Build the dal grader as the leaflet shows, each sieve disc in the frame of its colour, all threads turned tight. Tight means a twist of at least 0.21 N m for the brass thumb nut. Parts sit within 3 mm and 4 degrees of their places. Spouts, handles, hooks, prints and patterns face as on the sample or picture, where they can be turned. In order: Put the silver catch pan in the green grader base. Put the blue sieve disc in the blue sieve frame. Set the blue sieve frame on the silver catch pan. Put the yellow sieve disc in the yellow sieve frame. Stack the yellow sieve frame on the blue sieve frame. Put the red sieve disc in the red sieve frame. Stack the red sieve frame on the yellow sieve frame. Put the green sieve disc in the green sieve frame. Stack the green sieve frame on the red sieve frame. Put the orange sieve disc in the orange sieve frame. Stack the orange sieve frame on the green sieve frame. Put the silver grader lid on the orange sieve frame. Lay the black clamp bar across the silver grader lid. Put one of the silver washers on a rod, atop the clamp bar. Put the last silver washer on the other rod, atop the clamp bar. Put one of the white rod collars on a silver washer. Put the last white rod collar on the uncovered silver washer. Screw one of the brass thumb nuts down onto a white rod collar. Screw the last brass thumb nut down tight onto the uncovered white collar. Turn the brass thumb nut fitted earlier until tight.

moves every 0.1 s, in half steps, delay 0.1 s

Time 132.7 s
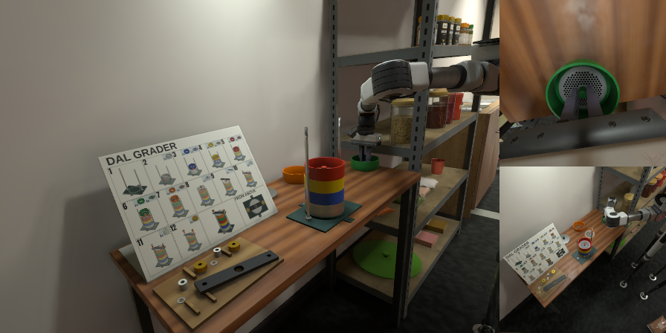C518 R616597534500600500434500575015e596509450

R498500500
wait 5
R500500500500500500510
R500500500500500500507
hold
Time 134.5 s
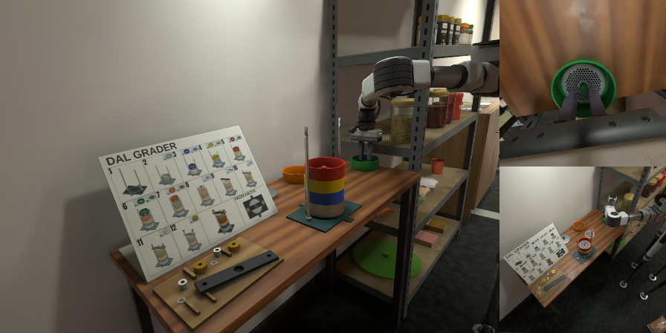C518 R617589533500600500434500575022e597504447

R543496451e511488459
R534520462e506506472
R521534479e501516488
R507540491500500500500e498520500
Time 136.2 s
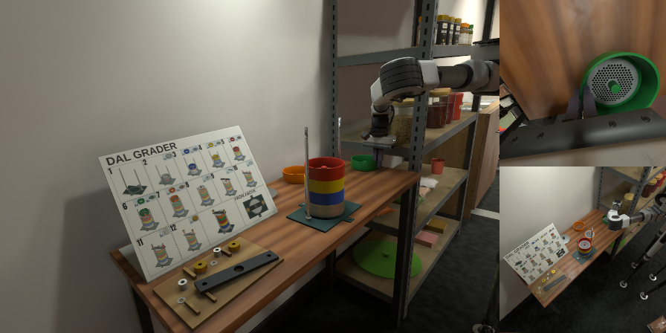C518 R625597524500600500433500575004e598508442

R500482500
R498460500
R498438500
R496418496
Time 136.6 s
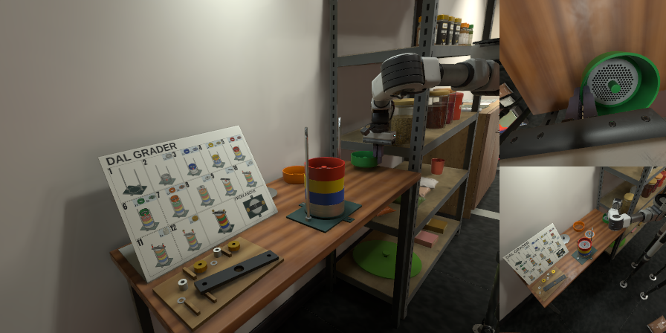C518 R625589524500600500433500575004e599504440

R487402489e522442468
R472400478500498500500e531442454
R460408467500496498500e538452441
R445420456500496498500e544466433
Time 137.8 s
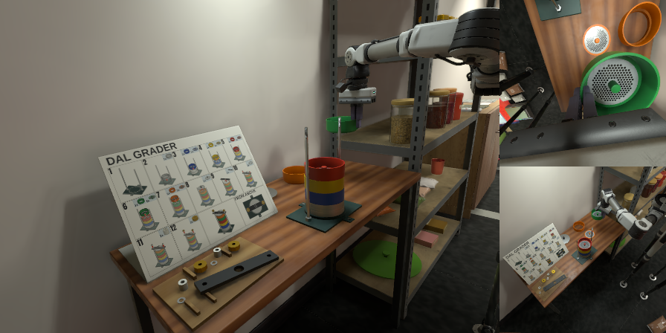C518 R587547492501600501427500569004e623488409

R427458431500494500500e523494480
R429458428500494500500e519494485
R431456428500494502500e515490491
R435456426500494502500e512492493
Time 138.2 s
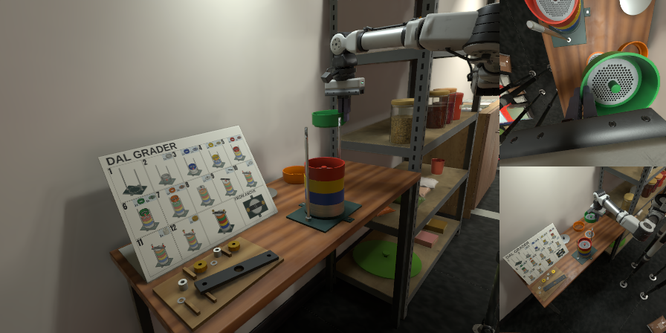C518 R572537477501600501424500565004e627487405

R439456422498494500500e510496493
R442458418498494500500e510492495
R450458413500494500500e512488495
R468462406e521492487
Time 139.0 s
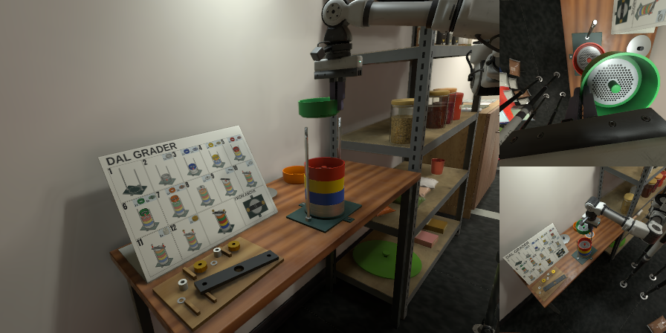C518 R559529439501600501420500560004e637488398

R506598470500498500500e516546475
R501598490e507548482
R500590498e501544488
R500572500e501534492
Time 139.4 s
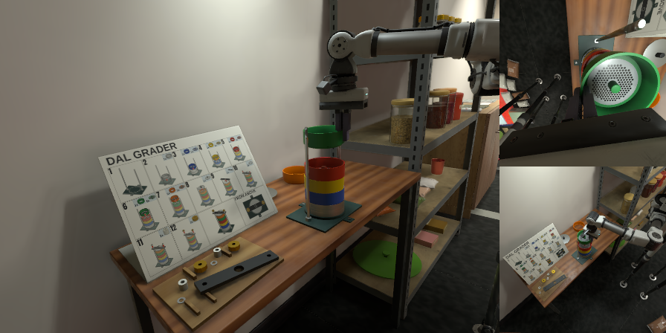C518 R559549435501600501419500559004e639497393

R500546500
R500524500
hold
hold
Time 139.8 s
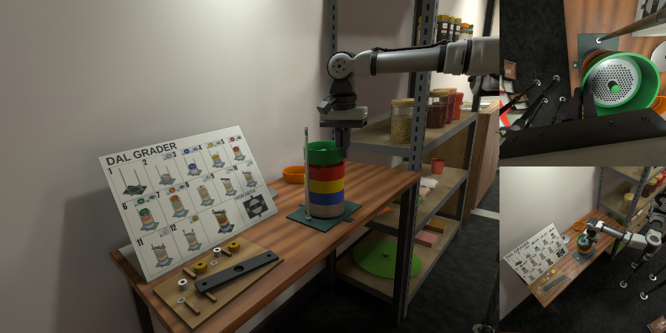C518 R559556435501600501419500559004e639501393

hold
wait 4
R500502502
R500506502
R498510502498502500500
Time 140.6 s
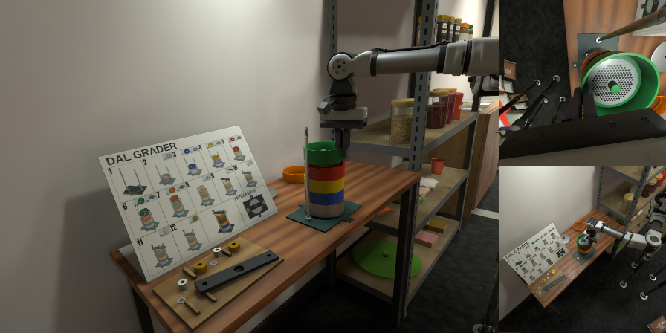C518 R559557435501600501419500559004e639501393

R498510500
R500510500
R500510500
R500510500
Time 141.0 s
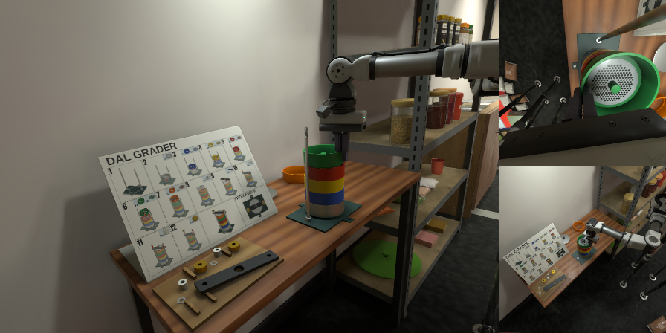C518 R559559436501600500420501560004e639502393

R500510500
R502508500
hold
hold
hold
R500506500
R500504500
hold
hold
R500500500500500500500
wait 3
R500500500500500500530
hold
hold
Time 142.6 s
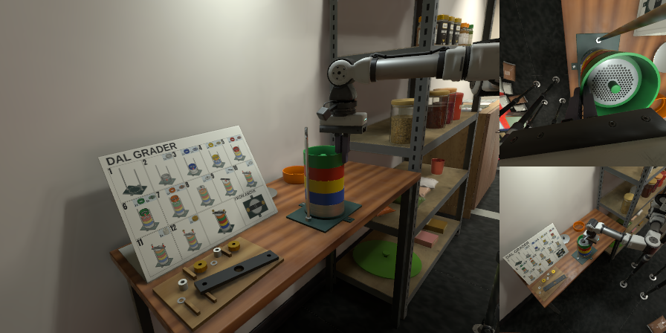C518 R559560436500600500420500560004e639503392

hold
hold
hold
hold
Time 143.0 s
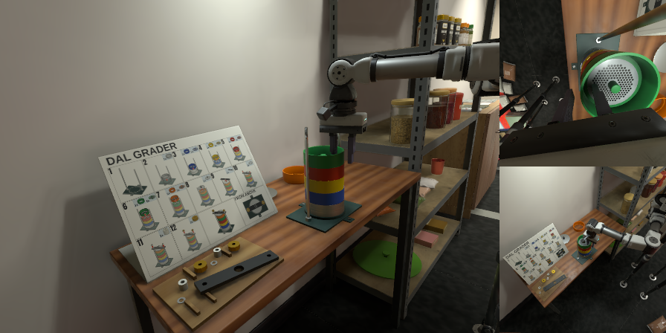C518 R559560436500600500420500560034e639503392

hold
R500496500
R500488500
R500472500
R500450500
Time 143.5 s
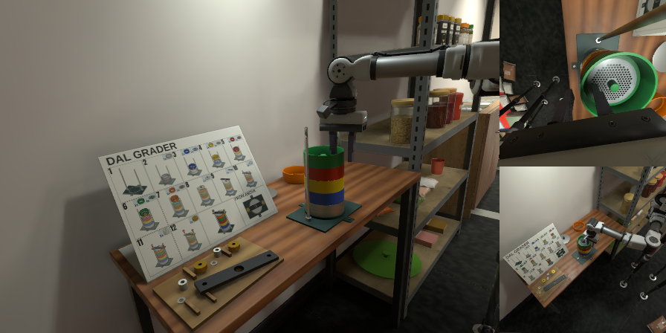C518 R559557436500600500420500560034e639502393

R510438505e506464504
R537438516
R562456526500498498500
R577484539e537488484
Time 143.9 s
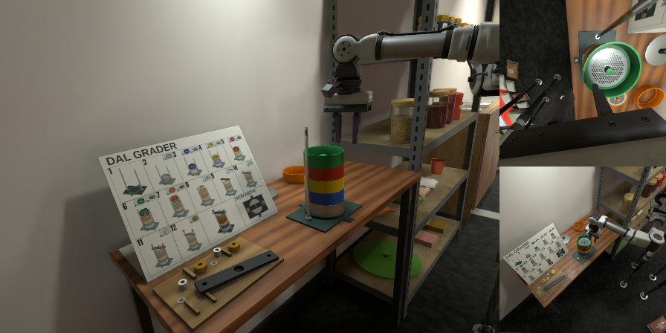C518 R566545439500600500419500559034e643495392

R572510555500498500500e527494488
R549524577500498500500e496498502
R520528593e461502519
R497530600502498498500e438504532
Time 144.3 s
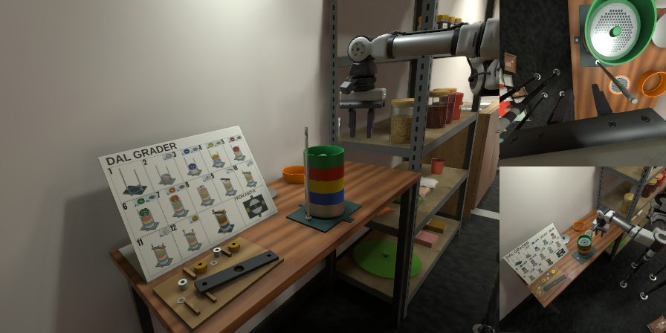C518 R577548454500600499419500558034e643495392

R482530599502496500500e427508543
R472530596e423506551
R470536592500498500500e425508555
R470546586
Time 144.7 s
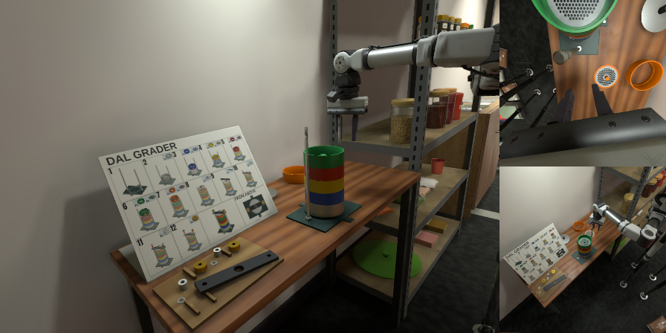C518 R572555475501600500417501556034e627496403

R471558578500498500500
R476572566
R481584553500498502500e457540541
R487592541e470542528
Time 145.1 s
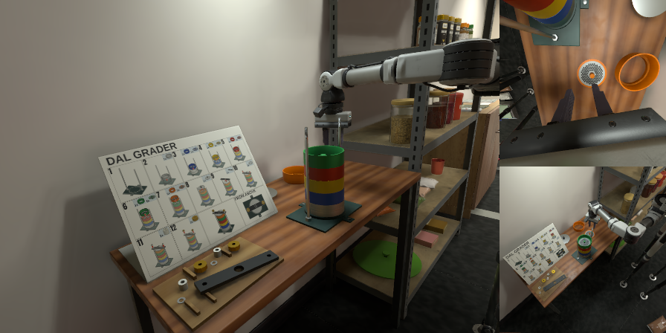C518 R567571490501600499417501555034e614504413

R490592527e479544519
R495584514e487540513
R498568506
R500546504
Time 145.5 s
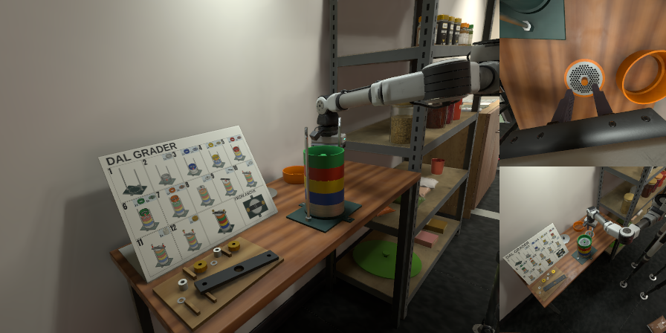C518 R566589494500600500417501555034e611513417

R500526502
R500512500
hold
hold
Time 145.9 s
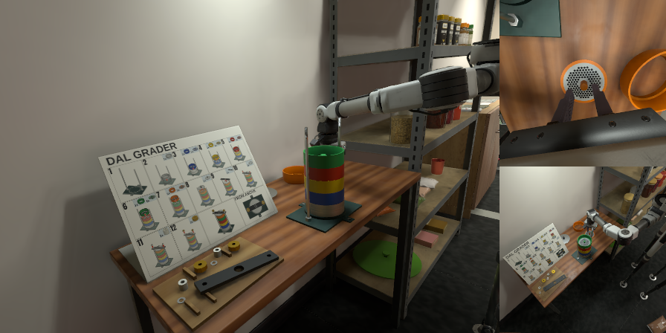C518 R566592494500600500417500555034e610515417

R500498498
hold
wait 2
R498506502
R498514502
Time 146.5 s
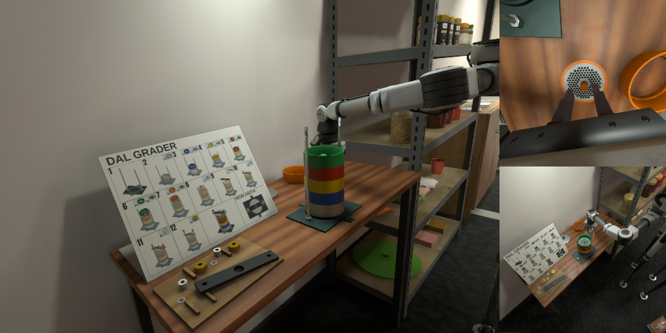C518 R566592494500600500417500555034e610515417

R498524502
R498528500
R498526500
R500518500
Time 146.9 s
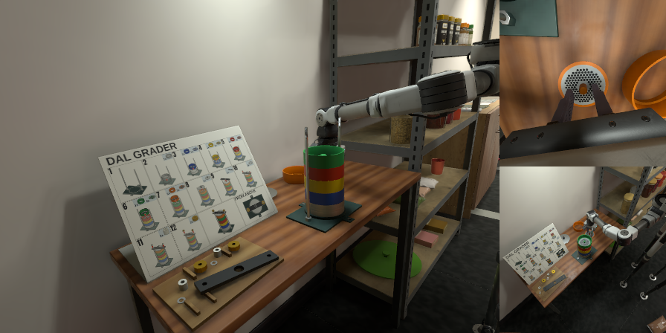C518 R566597494500600500416500555034e610518418

R500510500
hold
hold
hold
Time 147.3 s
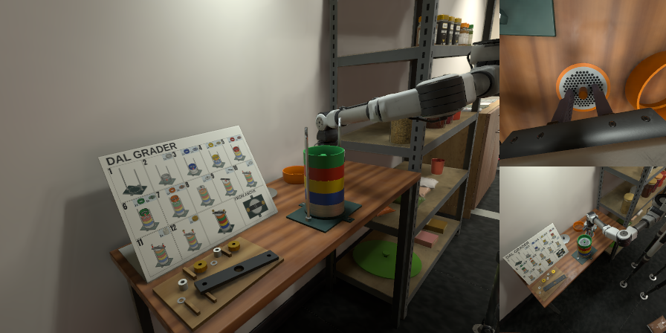C518 R565599494500600500416500555034e610519418

R500498502500500500466
hold
R500500500
hold
hold
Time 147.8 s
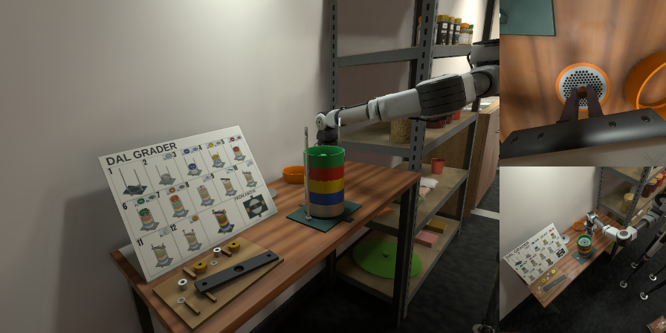C518 R566599494500600500416500555015e610519418

hold
R500494500
R500484500
R498464502
R492444507e496466502
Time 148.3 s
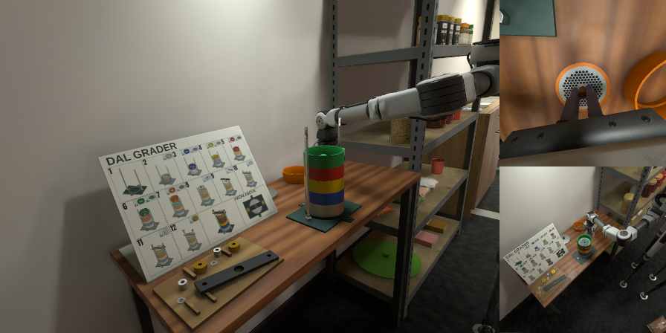C518 R565596494500600500416500555015e610517418

R475438520
R451444541
R434460556e459488571
R424478565e459494579
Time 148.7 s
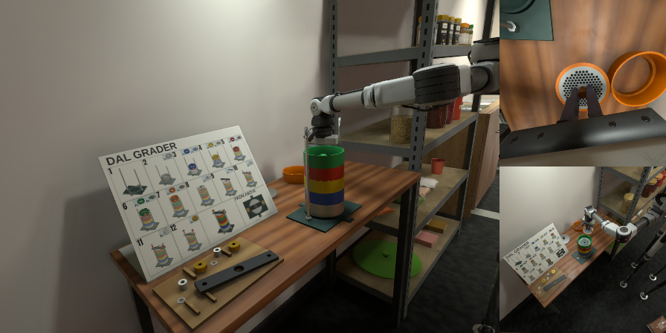C518 R558584501501600500417501555015e604512427

R426492561e461506583
R435504552e469508576
R454516539
R473522522
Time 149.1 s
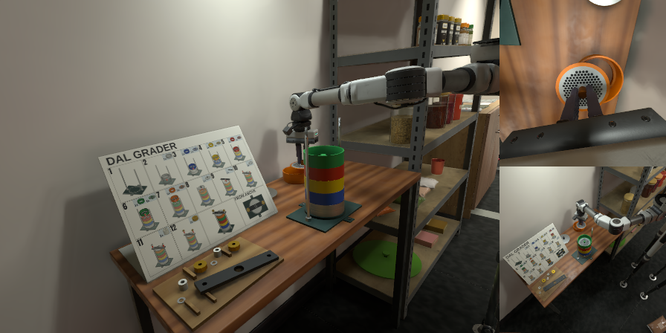C518 R543583513501600500417501555015e598513443

R489518509
R496508502
hold
hold
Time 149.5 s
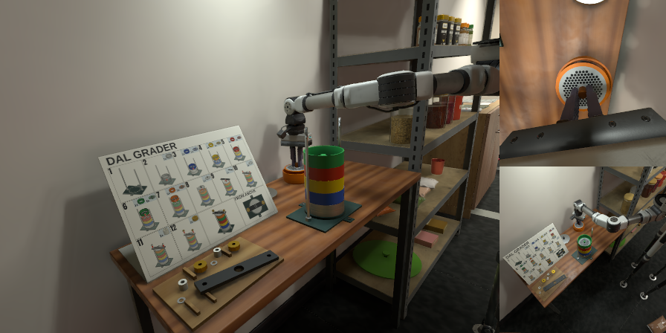C518 R541586515500600500417500555015e597515445

hold
hold
R500500500
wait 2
R498502500
R498504502
R498508504
R498510502
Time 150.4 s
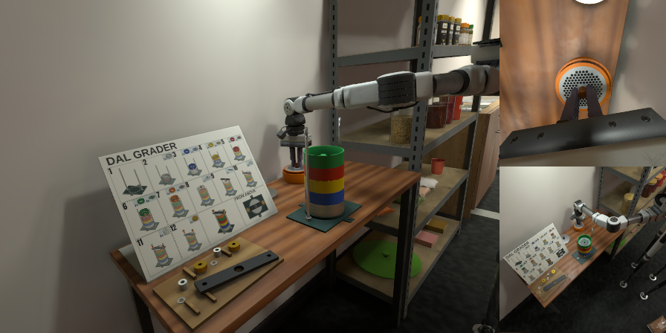C518 R541587515500600500417500555015e597516446

R498510500
R500510500
R500510500
R500510500
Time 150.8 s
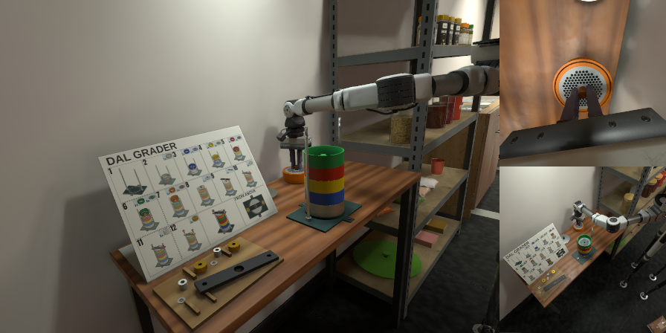C518 R540589515500600500417500555015e597517446

R500510500
R500510500
R500510500
R500510500
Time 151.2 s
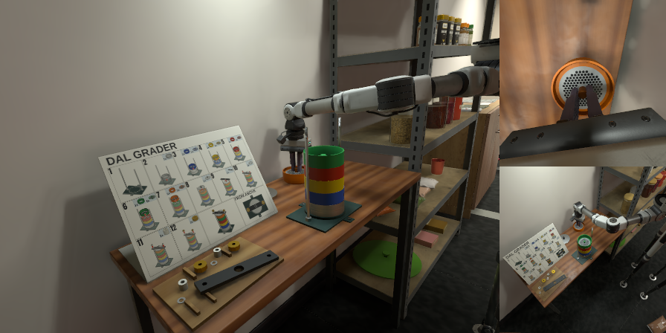C518 R540592515500600500416500555015e597518446

R500510500
R500510500
R500510500498500502500
R500510500
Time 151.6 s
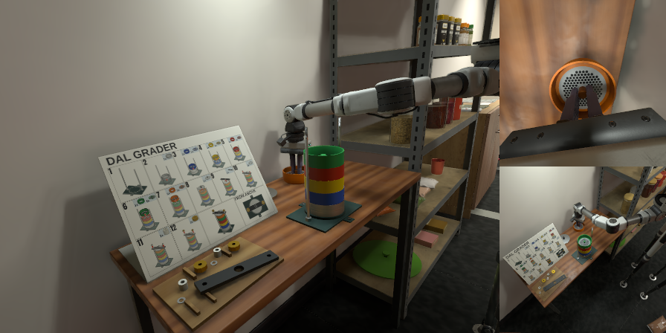C518 R540594515500600499416500555015e597520446

R500510500500500500500
R500510500
R500510500e498498504
R500508500
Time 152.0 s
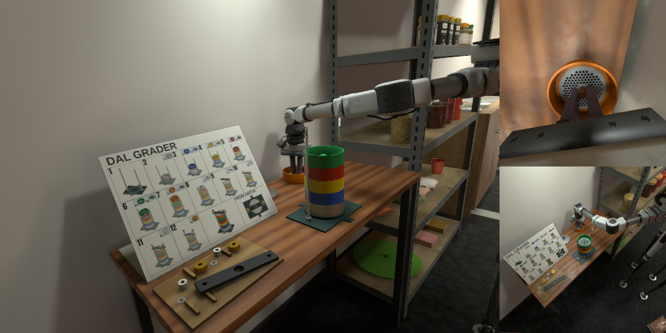C518 R540596515500600499416500555015e597520447

R500506500
hold
hold
hold
R500500500
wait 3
R500500500500500500510
R500500500500500500507
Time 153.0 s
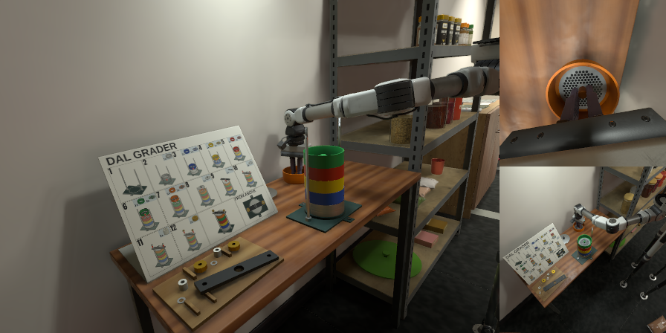C518 R540597515500600499416500555015e597520447

hold
hold
R500498500
R500490500
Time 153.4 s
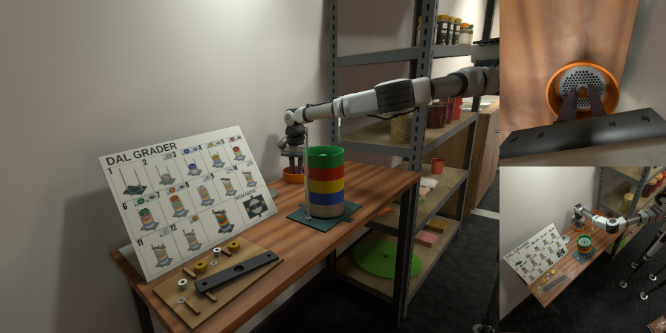C518 R540597515500600499416500555022e597520447

R502476500
R504456498
R515450489
R542466471e515474451
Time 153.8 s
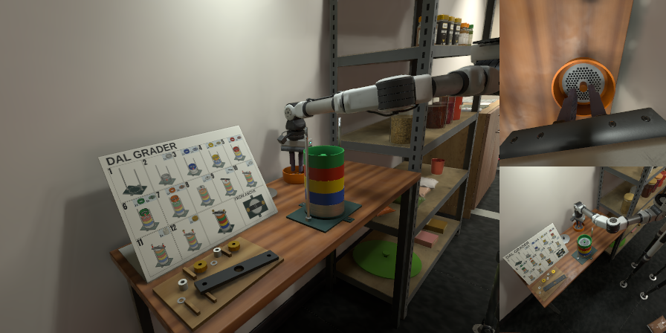C518 R542589515500600499416500555022e597516444

R556488464e520482439
R546514469502500498500e519498451
R529532482
R512538493
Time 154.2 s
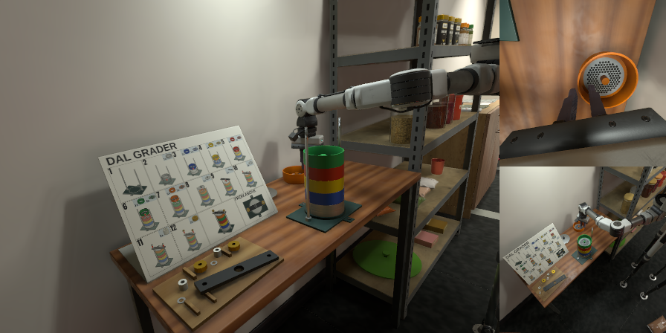C518 R551590508500600500416500555022e601515434

R504538498
R500532500
R500522500
R500510500
